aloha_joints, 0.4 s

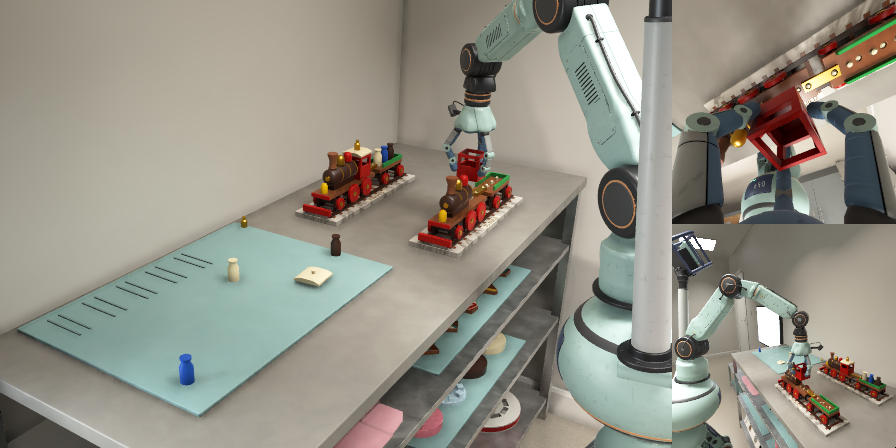R joints 39 29 88 5 57 108, 422 -338 152, 1 0 -100, -86 -51 0, 60, tips 0 -39 146, 32 19 147, -33 18 147. Torso joints 286. Base. Camera -189 1202 683, 50 -78 -39, -84 -54 1
[0.673, 0.509, 1.533, 0.095, 0.998, 1.888, 0.42, 0.000, -0.039, 0.146, 0.032, 0.019, 0.147, -0.033, 0.018, 0.147, 0.286, 0.000, 0.000, 0.000]

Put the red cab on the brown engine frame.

[0.669, 0.517, 1.553, 0.088, 0.963, 1.893, 0.32, 0.000, -0.034, 0.146, 0.027, 0.016, 0.145, -0.028, 0.014, 0.145, 0.286, 0.000, 0.000, 0.000]
